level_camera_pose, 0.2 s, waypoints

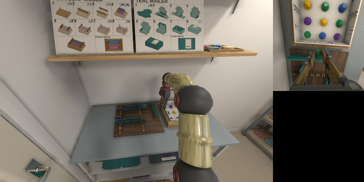R 235 594 641, -1 100 -1, 22 -1 -97, 26. Base. Camera 706, 0 56 83, 100 0 0
R559648410499600499522499403026 B500500500

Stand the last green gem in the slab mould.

R568650421498600499521500402019
